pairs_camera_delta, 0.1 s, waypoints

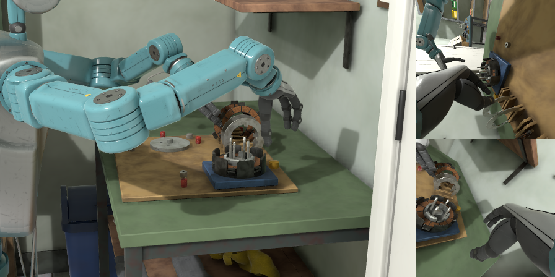R 147 -15 1439, 9 91 41, 61 -38 70, 70, tips 15 4 124, 21 89 125, 4 89 125. L 22 -45 1681, 62 71 34, -19 -29 94, 0, tips 15 -36 124, 16 -59 125, 7 -44 74. Base. Camera 561, 1 -96 -29

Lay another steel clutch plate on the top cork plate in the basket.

R: position x=-1 y=+1 z=+0 grip=+1 thumb thumb_x=+0 thumb_y=-1 thumb_z=+0 index index_x=+0 index_y=+0 index_z=+0 middle middle_x=+0 middle_y=+0 middle_z=+0 | L: position x=+15 y=+9 z=+5 rotation rx=-0.4 ry=-1.0 rz=+3.1 grip=+3 thumb thumb_x=-1 thumb_y=+2 thumb_z=+0 index index_x=-1 index_y=-2 index_z=+0 middle middle_x=+0 middle_y=+0 middle_z=+0 | base forward=+0 left=+0 turn_left=+0.0
